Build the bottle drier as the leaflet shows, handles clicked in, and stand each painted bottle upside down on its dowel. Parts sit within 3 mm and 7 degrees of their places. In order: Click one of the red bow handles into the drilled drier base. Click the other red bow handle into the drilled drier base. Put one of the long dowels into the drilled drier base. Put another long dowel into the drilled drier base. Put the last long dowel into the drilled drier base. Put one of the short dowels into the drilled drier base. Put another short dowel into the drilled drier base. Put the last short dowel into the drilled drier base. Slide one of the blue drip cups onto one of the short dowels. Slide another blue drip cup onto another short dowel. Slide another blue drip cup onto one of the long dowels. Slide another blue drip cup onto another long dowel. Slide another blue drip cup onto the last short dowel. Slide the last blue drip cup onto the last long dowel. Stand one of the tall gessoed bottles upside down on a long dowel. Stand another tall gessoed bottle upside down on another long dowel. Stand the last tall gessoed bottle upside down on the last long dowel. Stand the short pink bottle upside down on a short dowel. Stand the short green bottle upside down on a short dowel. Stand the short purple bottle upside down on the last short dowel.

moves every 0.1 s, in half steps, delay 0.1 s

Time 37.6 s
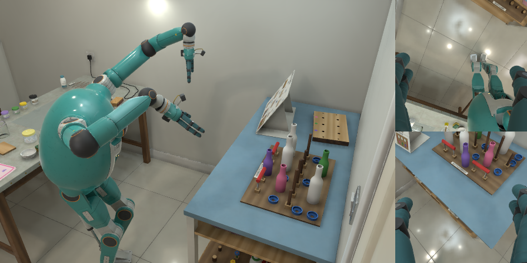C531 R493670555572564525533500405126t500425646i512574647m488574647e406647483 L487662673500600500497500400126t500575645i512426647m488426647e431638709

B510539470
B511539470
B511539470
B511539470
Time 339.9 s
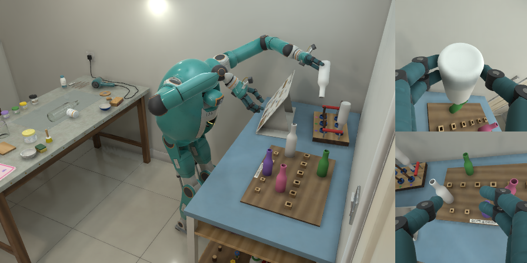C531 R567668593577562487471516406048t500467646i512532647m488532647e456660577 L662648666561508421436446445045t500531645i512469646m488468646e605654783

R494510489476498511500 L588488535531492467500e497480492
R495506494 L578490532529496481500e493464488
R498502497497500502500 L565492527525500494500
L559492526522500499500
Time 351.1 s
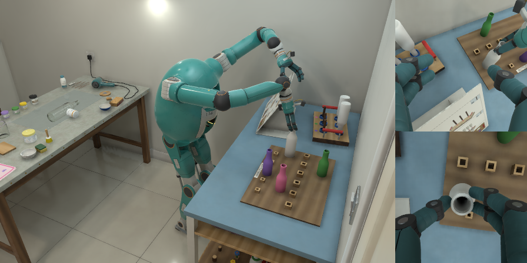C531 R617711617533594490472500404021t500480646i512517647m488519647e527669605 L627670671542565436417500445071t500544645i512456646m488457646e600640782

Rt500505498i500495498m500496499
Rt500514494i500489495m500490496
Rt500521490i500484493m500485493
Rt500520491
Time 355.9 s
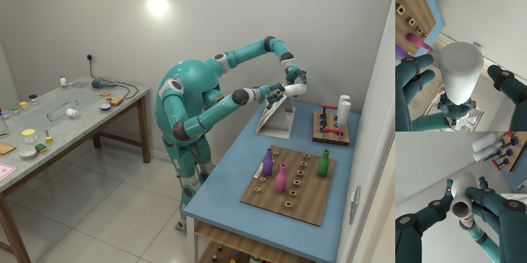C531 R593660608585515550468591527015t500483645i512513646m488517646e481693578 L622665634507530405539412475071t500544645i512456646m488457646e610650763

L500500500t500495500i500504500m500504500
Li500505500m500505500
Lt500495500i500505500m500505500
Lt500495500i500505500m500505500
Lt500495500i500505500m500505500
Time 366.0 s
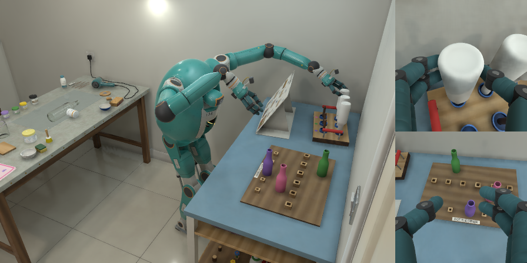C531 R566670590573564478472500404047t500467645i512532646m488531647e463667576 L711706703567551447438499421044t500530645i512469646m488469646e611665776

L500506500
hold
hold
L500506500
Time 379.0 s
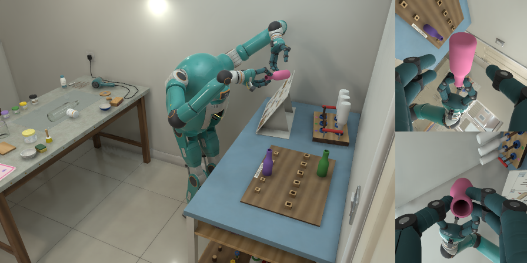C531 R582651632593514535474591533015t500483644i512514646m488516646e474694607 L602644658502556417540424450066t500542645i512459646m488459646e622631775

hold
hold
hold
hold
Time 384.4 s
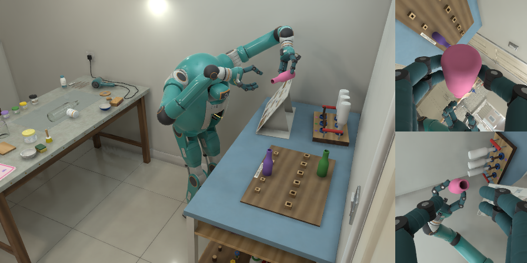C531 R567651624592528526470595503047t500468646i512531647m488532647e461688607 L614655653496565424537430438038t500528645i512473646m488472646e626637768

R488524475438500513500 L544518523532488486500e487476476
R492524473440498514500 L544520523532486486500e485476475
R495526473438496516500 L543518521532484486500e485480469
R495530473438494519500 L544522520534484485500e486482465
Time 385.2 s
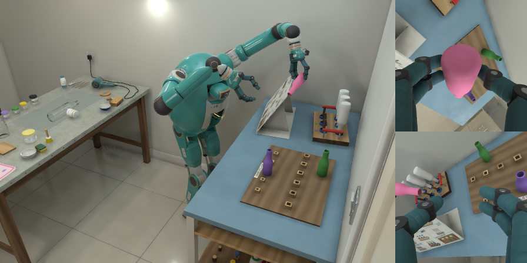C531 R563663612580558489454550427047t500468646i512531647m488532647e458675607 L634664664525591466541459419038t500528645i512473646m488472646e620629757

R491526475448490523500 L546524524531486482500
R488522478455492521500 L549526530531486482500
R488516481464494518500 L555526535529484481500
R490514485475496515500 L559528539529484481500
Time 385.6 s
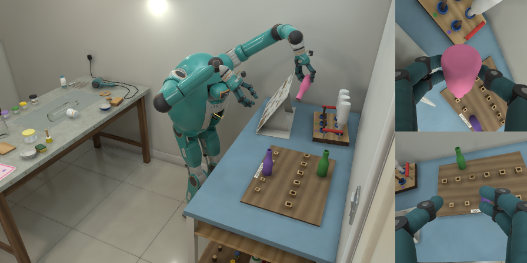C531 R561668606572563471454511412047t500468646i512531647m488532647e458671607 L645670671539592491546472416038t500528645i512473646m488472646e618629750

R493508490485498510500 L565532545529486481500
R497504494493498504500 L572534552529486481500e502508486
R500500500 L577534559528486482500
L577534562526488484500
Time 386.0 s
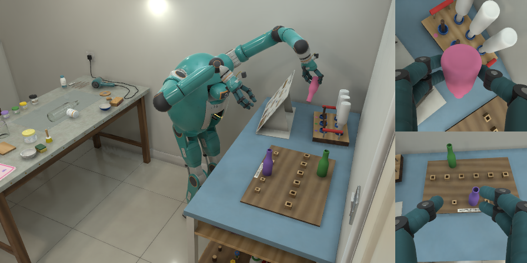C531 R559670604568565466456500410047t500468646i512531647m488532647e458670607 L658676680550586513552483416038t500528645i512473646m488472646e618630746

L575530563525488482500
L577538564525488482500
L574538562525488482500
L571538562525488482500
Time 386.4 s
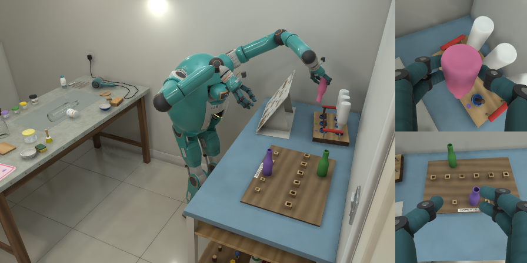C531 R559670604568564466456500410047t500468646i512531647m488532647e458671607 L677685696559572537559493420038t500528645i512473646m488472646e621635746

L559538554525488482500
L543532538522490482500
L525524521518494484500
L510516510514496488500
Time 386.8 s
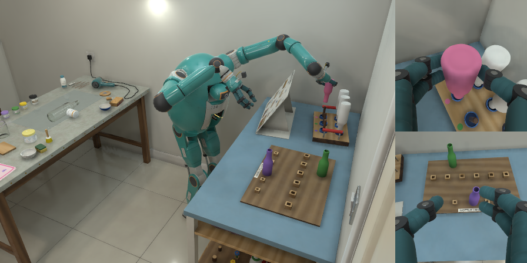C531 R559670604568565466456500410047t500468646i512531647m488532647e458671607 L689692707563556553565499424038t500528645i512473646m488472646e624642743

L503510503510496493500
L501504501
L500502500
hold
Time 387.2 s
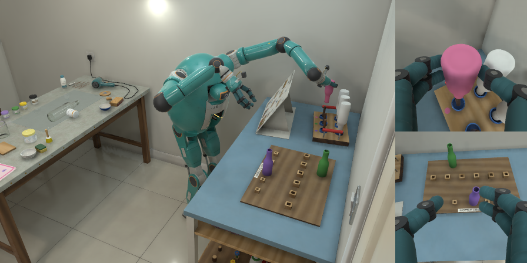C531 R559670604568565466456500410047t500468646i512531647m488532647e458671607 L690694708564550558567500426038t500528645i512473646m488472646e624645740

hold
hold
L499514499
L496530499
L496538499e501512490
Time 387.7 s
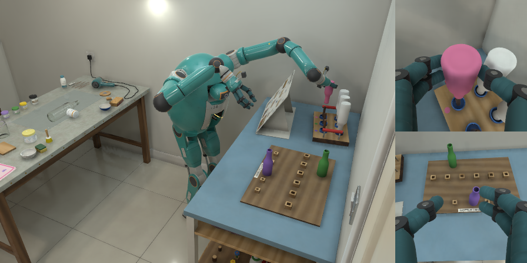C531 R559670604568565466456500410047t500468646i512531647m488532647e458671607 L690696708564550558567500426038t500528645i512473646m488472646e624645740

L497536497
L499538499499498501500
L500546500
L501548499
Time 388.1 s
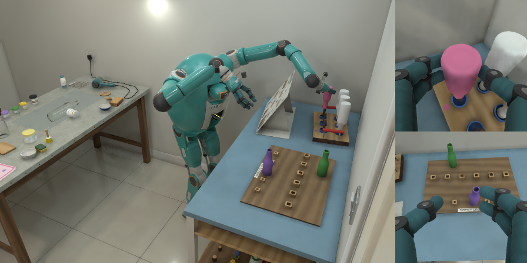C531 R559670604568565466456500410047t500468646i512531647m488532647e458671607 L689705708563551558568500426038t500528645i512473646m488472646e625649738

L501552499
L501544499
L500532497
L499518499
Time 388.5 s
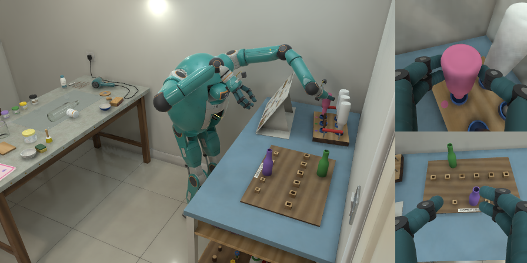C531 R559670604568565466456500410047t500468646i512531647m488532647e458671607 L690714707563551558568500426038t500528645i512473646m488472646e626654736

hold
hold
L501504501
L501510501
L500510500
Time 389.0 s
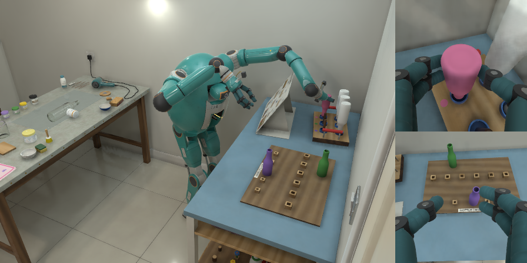C531 R559670604568564466456500410047t500468646i512531647m488532647e458671607 L690717707563551558568500426038t500528645i512473646m488472646e626656735

L500508500
L500506500
L500506500
L500506500t500478493m500519495
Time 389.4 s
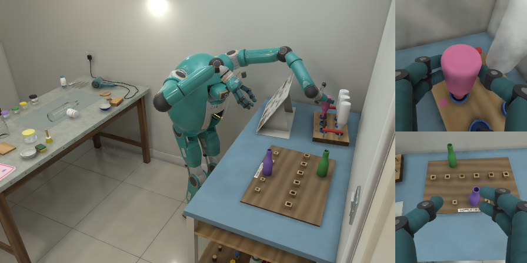C531 R559670604568565466456500410047t500468646i512531647m488532647e458671607 L690719707563551558568500426038t500528645i512473646m488472646e626657735

L500506500
hold
hold
R508494488501504501500 L500502500
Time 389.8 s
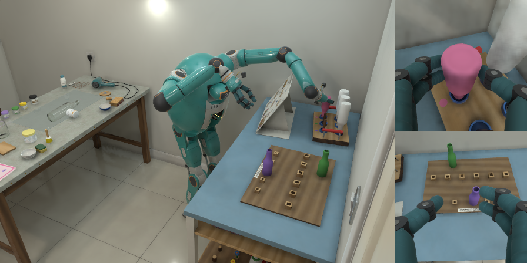C531 R559670604568565466456500410047t500468646i512531647m488532647e458671607 L690719707563551558568500426038t500528645i512473646m488472646e626658735

R515490476503508503500 L500500500t500483495i500514496m500514496
R522498460504508504500 Lt500494499i500505499m500505499
R528512444503510506500 Lt500501500i500499500m500499500
R533526430503510506500 Lt500502500i500498500m500498500
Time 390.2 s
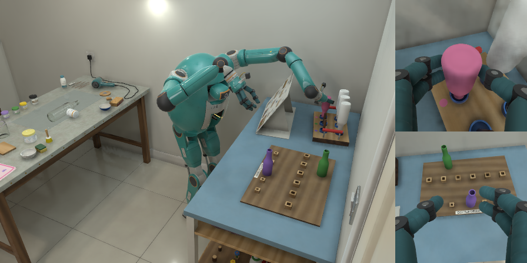C531 R563669597565567464451501413047t500468646i512531647m488532647e462670606 L690719707563551558568500426040t500529645i512472647m488472646e627657735

R538536423503510506500 Lt500503500i500497500m500497500
R536542421503512503500 Lt500503500i500496500m500496500
R535546423503512503500 Lt500508500i500491500m500492500
R532554426503512506500 L500498500
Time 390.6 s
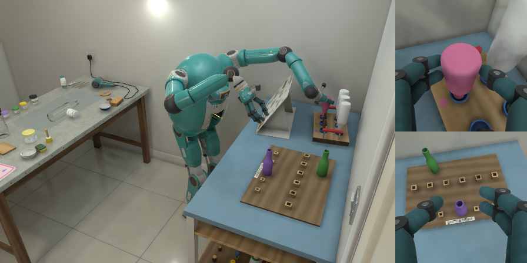C531 R570677580560570461444502417047t500468646i512531647m488532647e470673606 L690720707563551558568500426047t500532645i512468647m488468646e627658735

R528560430503514506500 L500496500
R524566434502514504500 L500478500
R518570437502514504500 L500456500
R514572442502516504500 L500442500
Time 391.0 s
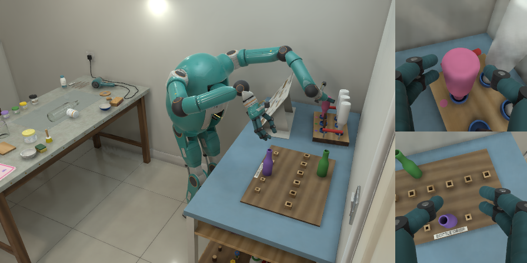C531 R576691565553574458436501423047t500468646i512531647m488532647e479677606 L690716707563551558568500426059t500539645i512462647m488462646e626656735

R514572444502514504500 L500442500500502500500t500504500i500497500m500497500
R516562449502510504500 L499454499500504503500
R514548456500508503500 L497464497499508510500
R513532463499506501500 L490468493498518520500
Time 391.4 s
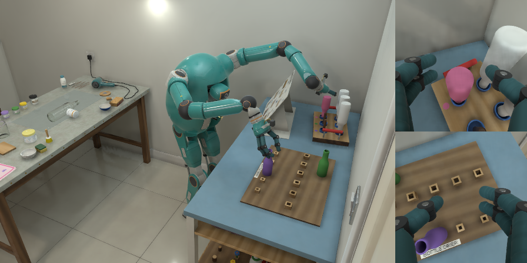C531 R580706552546576455429501429047t500468646i512531647m488532647e486682608 L690705707564552557566501425065t500542645i512460647m488460646e626650738

R509522473499504501500 L476468488497530530500
R505512486 L457466476495540534500
L442464465493548537500e494456555
L432462455494554536500e490456551
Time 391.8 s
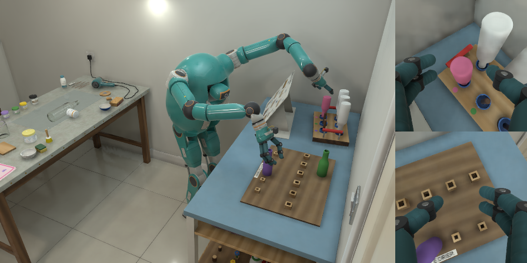C531 R581710547544577453428500431047t500468646i512531647m488532647e492683609 L683698702562568538543511410066t500542645i512459647m488460646e625642748

L425462451492556531500
L421470450492556526500
L421462447489556520500
L419468448489556514500
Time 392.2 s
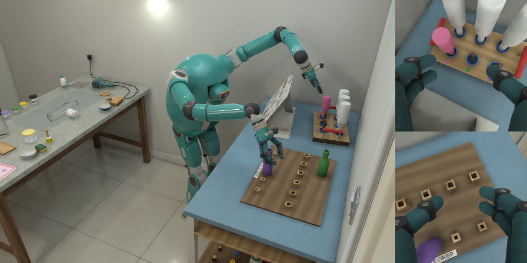C531 R581710547544576453428500431047t500468646i512531647m488532647e492683609 L666690691557582508499510401066t500542645i512459647m488460646e624634758

L419468448488556510500
R500500500 L421470447487554507500
L421470447486552503500e495490517
L419468446486554498500e495490517
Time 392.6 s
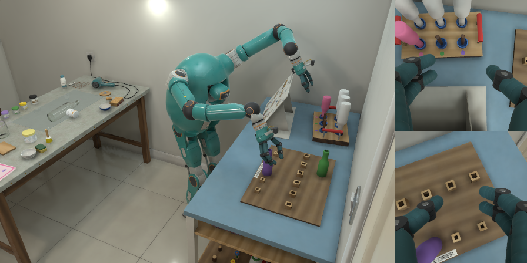C531 R581710547544577453428500431047t500468646i512531647m488532647e492683609 L648683678548585478458501409066t500542645i512459647m488460646e623632765

L421466447484554493500e495492511
L422474448484552491500
L424470450481552488500
L434466457480546484500
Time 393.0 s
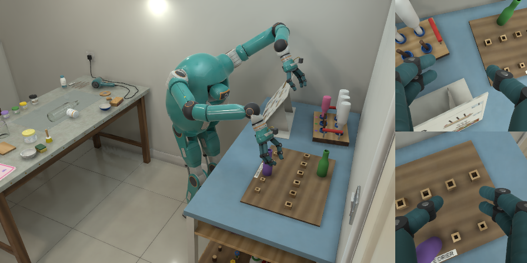C531 R581710547544577453428500431047t500468646i512531647m488532647e492683609 L630676666539578451425496434066t500542645i512459647m488460646e622631767

L447476466483540483500
L460482476485532486500
L474488484488522489500
L488494492493512493500
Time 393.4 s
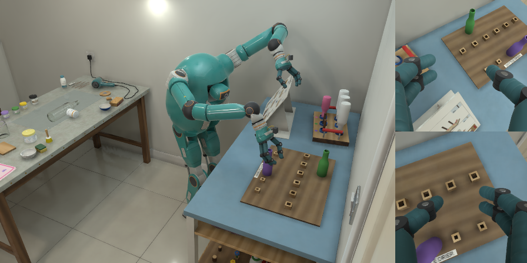C531 R581710547544577453428500431047t500468646i512531647m488532647e492683609 L619670659532566432410500457066t500542645i512459647m488460646e623632769

hold
L500500500
hold
B500499501
B500497506
B501491516
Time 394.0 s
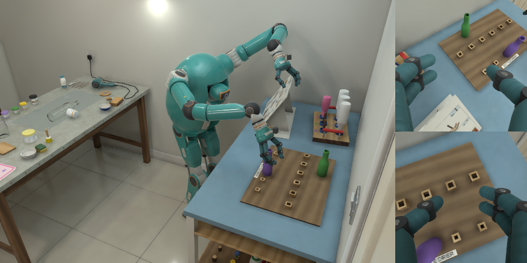C531 R581710547544577453428500431047t500468646i512531647m488532647e492683609 L618670658531564430408500460066t500542645i512459647m488460646e623632770

B502485528
B502479539
B502474548
B503470555
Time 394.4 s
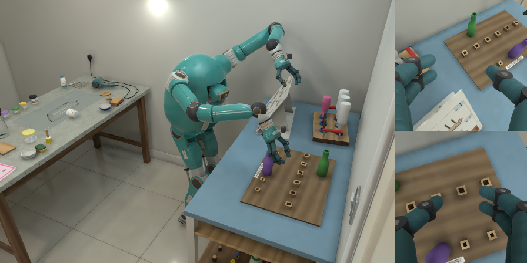C531 R592710549548577457433500425047t500468646i512531647m488532647e498683603 L620670663536564432412500453066t500542645i512459647m488460646e616632774

B504468560
B504466563
B504466563
B504467561
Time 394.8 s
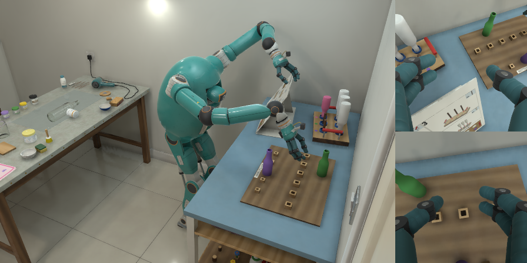C531 R615710557555577466448500415047t500468646i512531647m488532647e513683593 L623670673548564440422500438066t500542645i512459647m488460646e598632783

B504469558
B504472552
B503477544
B502482534
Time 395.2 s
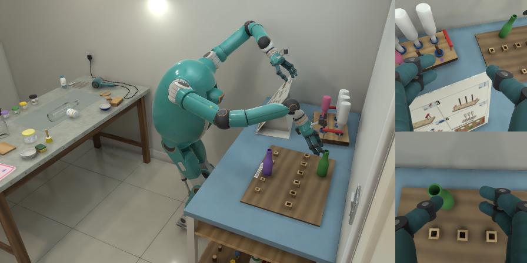C531 R635710567559577476462500407047t500468646i512531647m488532647e530683586 L623670683557564448432500426066t500542645i512459647m488460646e580632787

B501488523
B500494512
hold
hold
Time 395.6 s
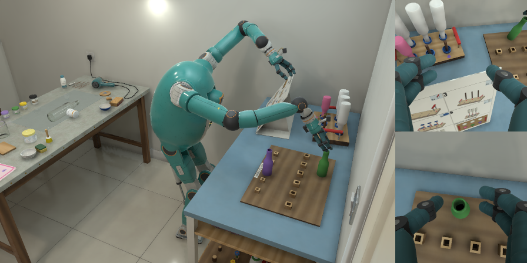C531 R645710574562577481471500404047t500468646i512531647m488532647e537683584 L623670689561564454440500420066t500542645i512459647m488460646e572632789

hold
hold
R500504500
R501520502
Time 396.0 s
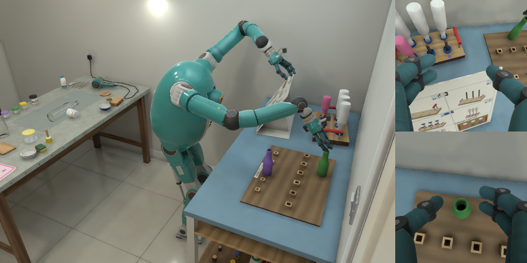C531 R645710575562577481471500404047t500468646i512531647m488532647e537683584 L623670689561564454440500420066t500542645i512459647m488460646e572632789

R501538504
R501550504
R501552502
R500542500
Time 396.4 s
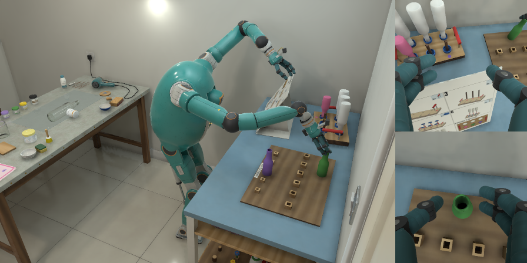C531 R646717575562577481471500404047t500468646i512531647m488532647e537686584 L623670689561564454440500420066t500542645i512459647m488460646e572632789

R499530498
R499516498
hold
hold
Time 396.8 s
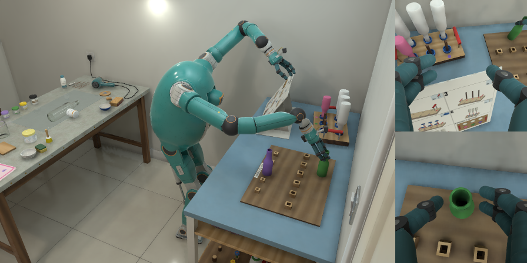C531 R646724575562577481471500404047t500468646i512531647m488532647e536690583 L623670689561564454440500420066t500542645i512459647m488460646e572632789

Rt500505500i500496500m500495500
Rt500506500i500495500
Rt500506500i500495500m500495500
Rt500506500i500495500m500495500
Rt500506500i500495500m500495500
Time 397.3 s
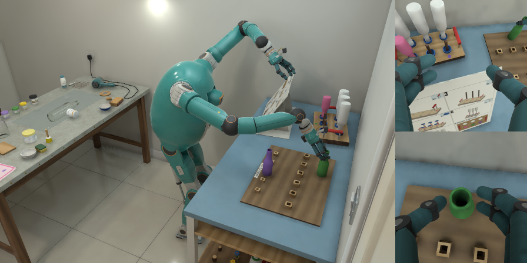C531 R646724575562577481471500404038t500473646i512527647m488527647e536690583 L623670689561564454440500420066t500542645i512459647m488460646e572632789

Rt500506500i500495500m500495500
Rt500506500i500495500m500495500
Rt500506500i500495500m500495500
Rt500506500i500495500m500495500
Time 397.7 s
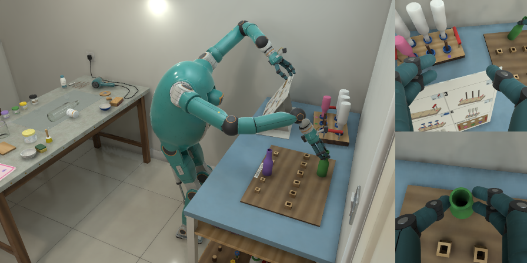C531 R646724575562577481471500404027t500479646i512522647m488523647e536690583 L623670689561564454440500420066t500542645i512459647m488460646e572632789

Rt500501500i500495500m500499500
Rt500503499i500499500m500498500
Rt500511495i500493497m500492497
Rt500520491i500487495m500485495
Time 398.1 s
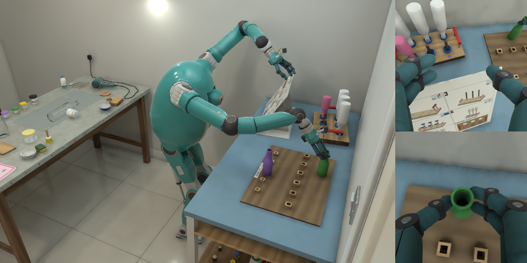C531 R646724575562577481471500404021t500482646i512518647m488520647e536690583 L623670689561564454440500420066t500542645i512459647m488460646e572632789

Rt500525487i500482492m500480492
Rt500523489
hold
hold
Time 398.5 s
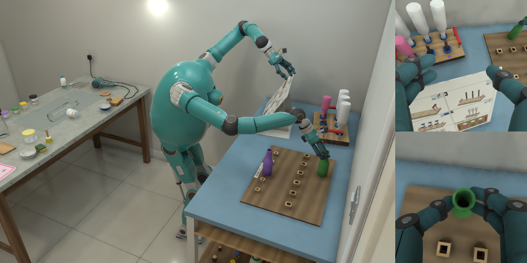C531 R646724575561577481471500404017t500485645i512518646m488519647e536690583 L623670689561564454440500420066t500542645i512459647m488460646e572632789

R501476502 L500478500490496507500
R501452502502500499500 L501456502479492515500
R497428505509506495500 L499444504468488524500
R494420508516512491500 L497446505460486533500
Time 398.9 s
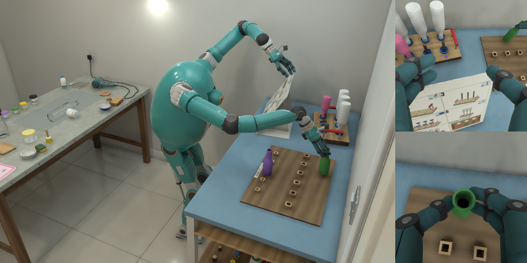C531 R646718575562576482471500404017t500485645i512518646m488519647e537687583 L623665689559564451442491419066t500542645i512459647m488460646e571632790

R489422518521514487500 L497454505455484537500
R486430529526516484500 L496464501454484541500
R482442537529518485500 L494472500455484543500e492512521
R479448542529518485500 L491474499457486544500e492512521
